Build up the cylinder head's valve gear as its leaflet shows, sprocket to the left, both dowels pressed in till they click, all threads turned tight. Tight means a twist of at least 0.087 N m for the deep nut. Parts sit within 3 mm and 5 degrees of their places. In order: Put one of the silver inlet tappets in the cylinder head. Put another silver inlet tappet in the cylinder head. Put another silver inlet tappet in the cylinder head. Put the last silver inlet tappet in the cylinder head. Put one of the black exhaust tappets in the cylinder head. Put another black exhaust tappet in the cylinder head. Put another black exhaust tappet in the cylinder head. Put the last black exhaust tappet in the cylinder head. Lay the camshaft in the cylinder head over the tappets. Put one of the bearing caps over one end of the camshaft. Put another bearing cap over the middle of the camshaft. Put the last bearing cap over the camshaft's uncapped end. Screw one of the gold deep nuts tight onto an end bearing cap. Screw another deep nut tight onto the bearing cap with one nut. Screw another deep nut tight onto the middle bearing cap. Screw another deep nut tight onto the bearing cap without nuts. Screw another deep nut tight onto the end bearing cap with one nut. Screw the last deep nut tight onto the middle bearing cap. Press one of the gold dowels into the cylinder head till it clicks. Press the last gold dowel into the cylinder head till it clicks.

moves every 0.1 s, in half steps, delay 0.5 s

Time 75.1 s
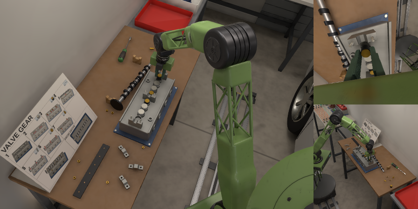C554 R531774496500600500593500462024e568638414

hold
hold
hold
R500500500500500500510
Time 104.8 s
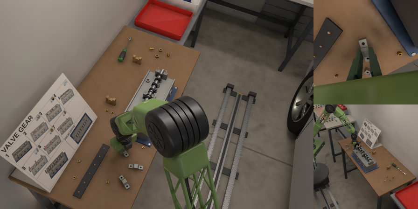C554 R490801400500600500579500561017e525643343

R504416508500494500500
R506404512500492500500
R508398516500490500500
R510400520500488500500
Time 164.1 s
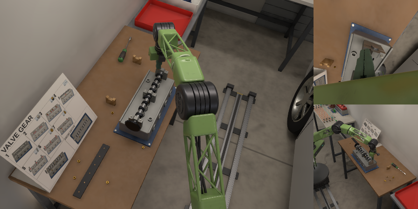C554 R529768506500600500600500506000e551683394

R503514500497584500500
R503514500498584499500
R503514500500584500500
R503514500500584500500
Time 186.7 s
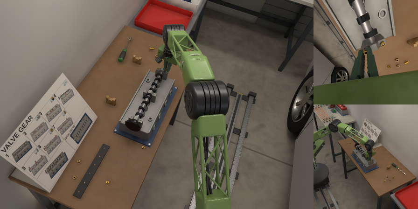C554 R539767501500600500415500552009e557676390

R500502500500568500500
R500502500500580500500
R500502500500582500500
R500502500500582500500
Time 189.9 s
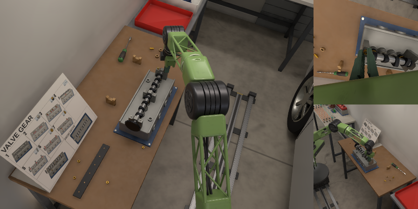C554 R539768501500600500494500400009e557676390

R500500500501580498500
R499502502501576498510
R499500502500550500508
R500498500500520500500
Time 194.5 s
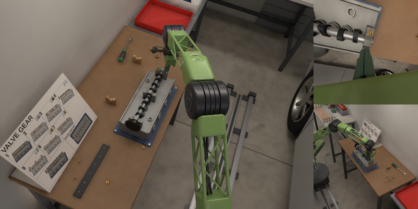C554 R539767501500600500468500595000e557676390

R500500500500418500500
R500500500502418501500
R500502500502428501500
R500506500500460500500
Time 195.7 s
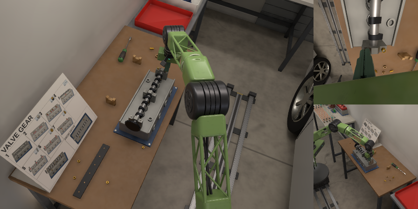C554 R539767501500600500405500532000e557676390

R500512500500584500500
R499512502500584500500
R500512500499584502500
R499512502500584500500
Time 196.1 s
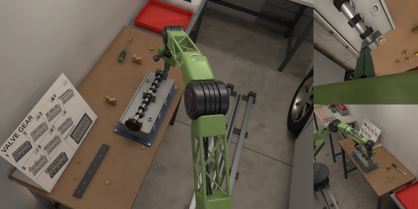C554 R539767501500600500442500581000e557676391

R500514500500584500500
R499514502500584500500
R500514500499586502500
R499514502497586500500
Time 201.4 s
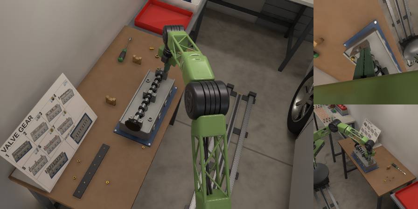C554 R539767501500600500584500445000e557676390

R500500500500418500500
R500500500500418500500
R500500500500418500500
R500500500501418498500
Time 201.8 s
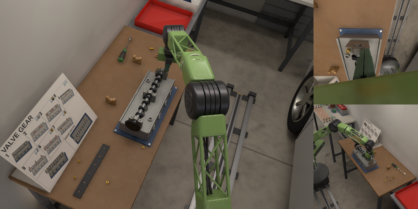C554 R539767501500600500600500504000e557676390

R500500500501418498500
R498500499500418500500
R500502500500420500500
R500500500500420500500
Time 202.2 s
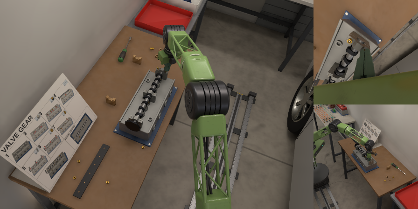C554 R539767501499600500579500561000e557676390

R500500500500418500500
R500500500500418500500
R500500500500418500500
R500500500500418500500
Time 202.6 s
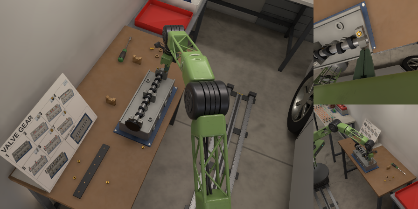C554 R539767501500600500529500596000e557676390

R500500500500418500500
R500500500500418500500
R500500500500418500500
R500500500501418498500
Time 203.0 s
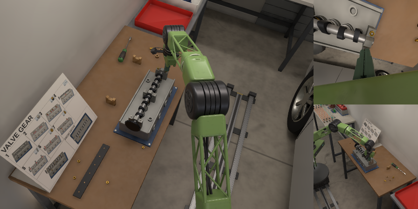C554 R539767501500600500468500595000e557676390

R500500500501418498500
R500502500500428500500
R500508500500460500500
R500510500500498500500
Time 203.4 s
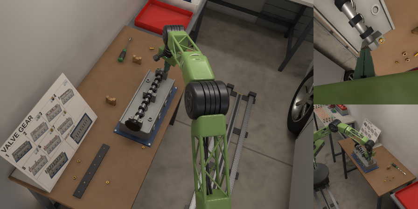C554 R539767501500600500419500558000e557676391

R500508500500540500500
R500508500499570502500
R500508500499582502500
R500510500500584500500
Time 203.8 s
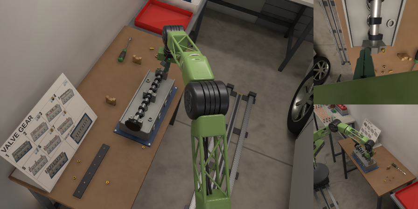C554 R539767501500600500400500507000e557676390

R500510500500584500500
R499510502500584500500
R499512502498584499500
R499512502498584499500
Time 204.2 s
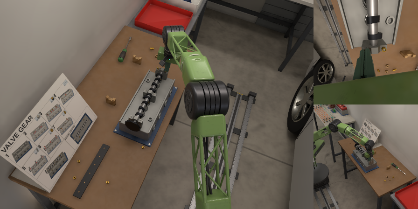C554 R539767501500600500408500539000e557676391

R499512502500586500500
R499512502502586501500
R499512502500584500500
R499514502499584502500
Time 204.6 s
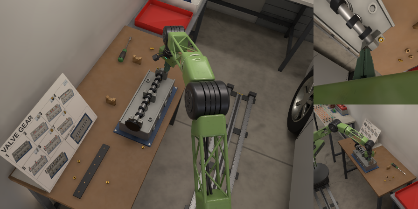C554 R539768501500600500448500585000e557676391

R499514502499584502500
R500514503500584500500
R500514503500584500500
R500514503500584500500
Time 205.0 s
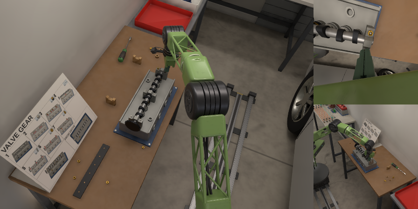C554 R539768501500600501508499600000e557676390

R500514503500584500500
R500514503500584500500
R500514503500584500500
R502514501500584500500
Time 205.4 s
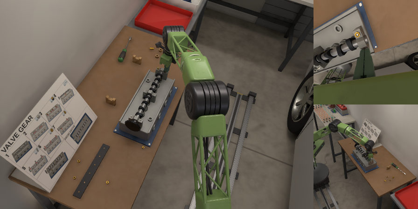C554 R539768501500600500564500577000e557676390

R502514501500584500500
R502514501499584502500
R502514501499586502500
R502514501498586499500
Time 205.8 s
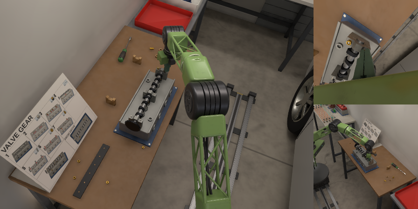C554 R539768501500600500597500526000e557676390

R502514501498584499500
R502514501500584500500
R502514501500584500500
R502514501498584499500
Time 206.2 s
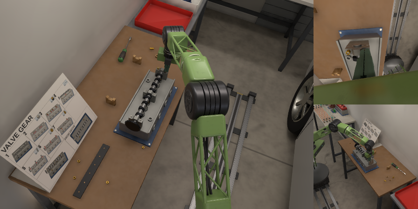C554 R539768501499600500594501465000e557676390

R502514501500584500500
R502514501500584500500
R502514501500584500500
R502514501498584499500
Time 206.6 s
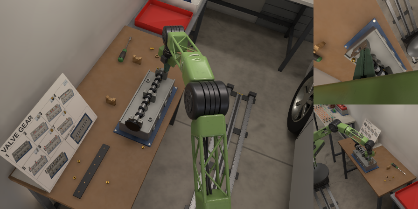C554 R539768501500600501555501417000e557676391

R500514500500584500500
R500514500500584500500
R500514500500586500500
R500514500497586500500
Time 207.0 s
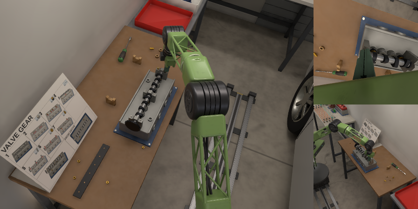C554 R539768501500600500497500400000e557676391

R500514500499584502500
R500514500500568500500
R500514500500536500500
hold
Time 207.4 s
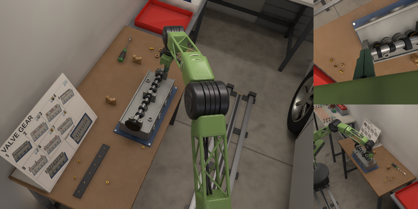C554 R539768501500600501440501420000e557676390

hold
R500504500498502499500
R500498500498496499500
R500496500500466500500
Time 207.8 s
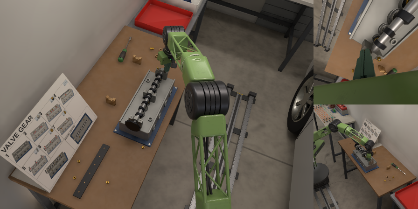C554 R539768501500600501408500462000e557676390

R500496500500436500500
R500498500500422500500
R500500500500418500500
R500500500500418500500
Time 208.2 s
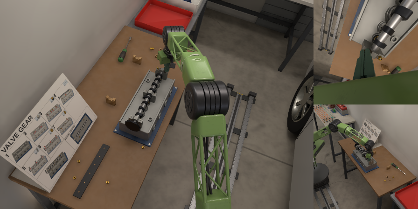C554 R539768501500600500407500463000e557676391

R500500500500418500500
R500502500500418500500
R500500500500418500500
R500500500500418500500
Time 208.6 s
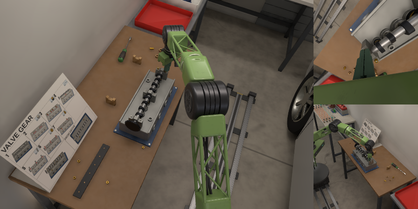C554 R539767501500600500434500424000e557676390

R500500500500418500500
R500500500500418500500
R500502500500420500500
R500500500500420500500
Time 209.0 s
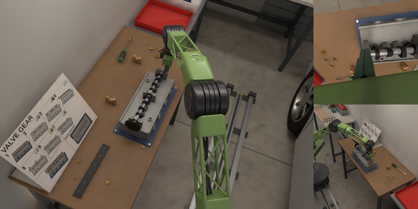C554 R539767501500600500491500400000e557676390

R500500500500418500500
R500500500500418500500
R500500500500418500500
R500500500500418500500
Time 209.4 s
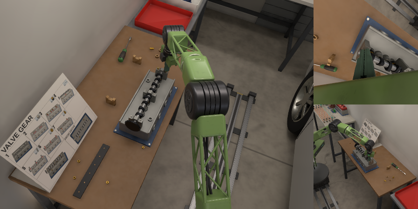C554 R539767501500600500550500414000e557676390

R500500500500418500500
R500500500500418500500
R500500500500418500500
R500500500498418499500
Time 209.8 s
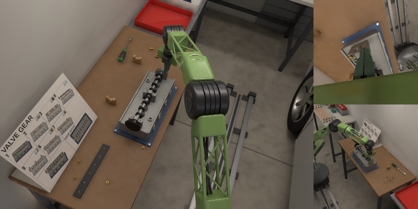C554 R539767501500600500591500459000e557676390

R500500500500418500500
R500502500500418500500
R500500500500418500500
R499500502500418500500
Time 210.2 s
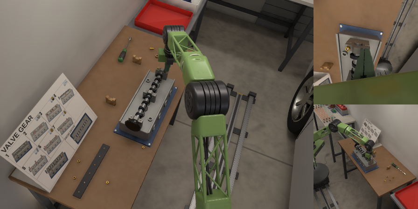C554 R539767501500600500598500519000e557676390

R500500500500418500500
R500500500500420500500
R500500500500420500500
R500500500500418500500
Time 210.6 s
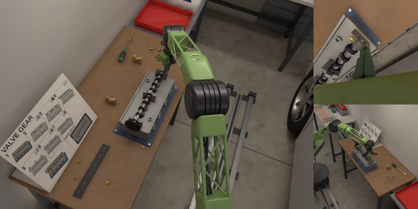C554 R540767501500600500568500573000e557676391

R500500500500418500500
R500500500500418500500
R500500500502418501500
R500500500502418501500
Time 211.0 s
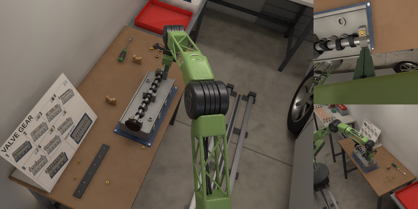C554 R539767501500600500506500600000e557677391

R500500500500418500500
R500500500500418500500
R500500500500418500500
R500500500500418500500
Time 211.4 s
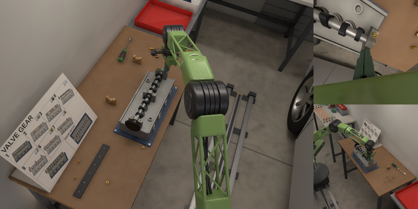C554 R539767501500600500454500589000e557676391

R500502500500428500500
R500508500500460500500
R500510500500498500500
R500508500500540500500
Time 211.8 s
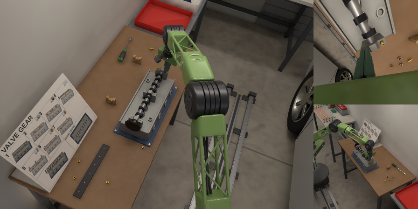C554 R539767501500600500411500545000e557676391

R500508500500570500500
R500508500500582500500
R500510500500584500500
R500510500500584500500
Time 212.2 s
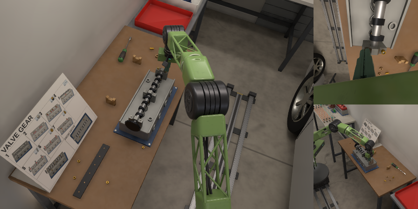C554 R539768501500600500400500506000e557677391

R500510500498584499500
R500512500498584499500
R499512502500584500500
R499512502500584500500
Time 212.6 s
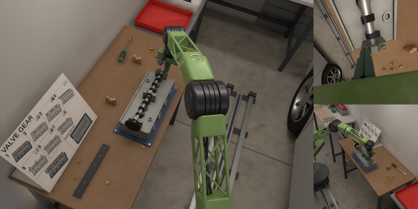C554 R539768501500600500415500553000e557676390

R499512502500586500500
R499512502500586500500
R499514502500584500500
R499514502500584500500
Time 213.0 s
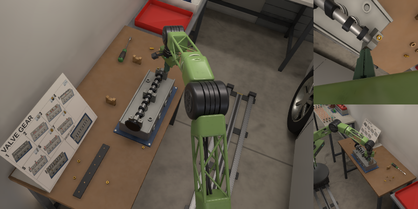C554 R539768501500600500462500592000e557676391

R499514502500584500500
R499514502499584502500
R500514503499584502500
R500514503500584500500
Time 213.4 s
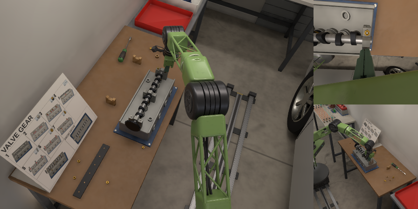C554 R539768501500600500523500597000e557676391

R500514503500584500500
R500514503500584500500
R500514503500584500500
R500514503500584500500
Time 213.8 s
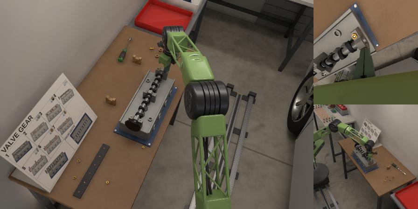C554 R539768501500600500580500560000e557677391

R502514501500584500500
R502514501500584500500
R502514501500584500500
R502514501500584500500
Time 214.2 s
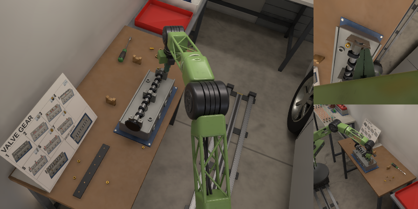C554 R539768501500600500599500510000e557676391

R502514501498584499500
R502514501498584499500
R502514501500586500500
R502514501500586500500
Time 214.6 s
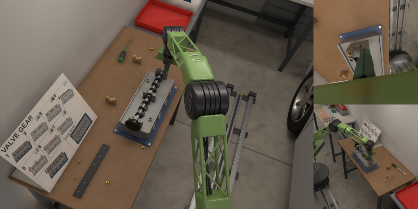C554 R539768501500600501587500451000e557676390

R502514501500584500500
R502514501500584500500
R502514501500584500500
R502514501500584500500
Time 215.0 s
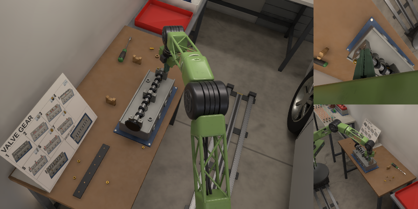C554 R539768501500600500542500409000e557676391

R500514500500584500500
R500514500499584502500
R501514498497584500500
R503514500498584499500
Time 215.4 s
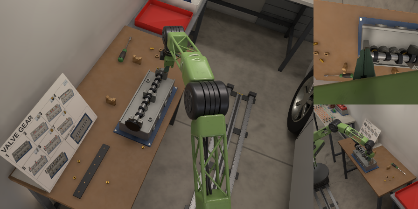C554 R539768501500600501481501402000e557676391

R500514500500568500500
R500514500500536500500
hold
hold
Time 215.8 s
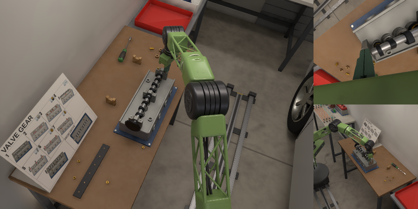C554 R539768501499600500428500431000e557676391

R500502500498502499511
R500492500498496499500
R500490500500468500500
R500494500500438500500
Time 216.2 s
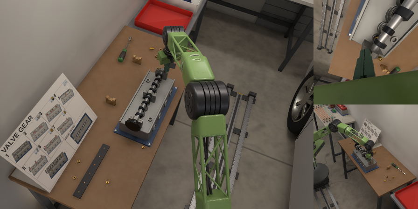C554 R539768501500600501407500463000e557676391

R500500500500424500500
R500500500500420500500
R501498498500420500500
R500500500500420500500
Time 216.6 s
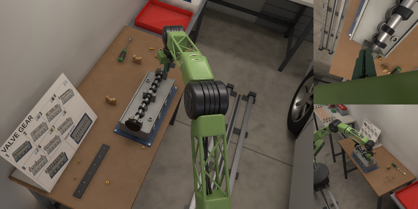C554 R539767501500600500409500459016e557676390

R500500500499420502500
R500500500500420500500
R500502500500422500500
R498500499500422500500
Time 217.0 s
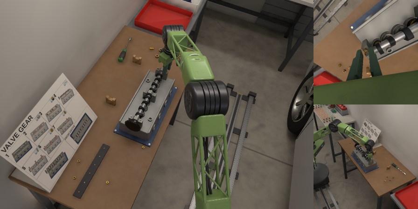C554 R539766501500600500452500412017e557676390

R500502500500420500500
R500500500500420500500
R500500500500420500500
R500500500500420500500
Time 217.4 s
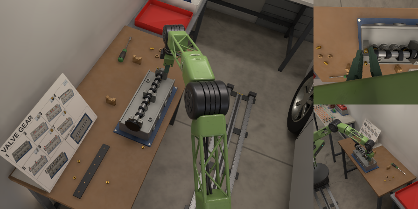C554 R539767501500600500503500400017e557676390

R500500500500420500500
R500500500500420500500
R500500500500420500500
R500500500500422500500
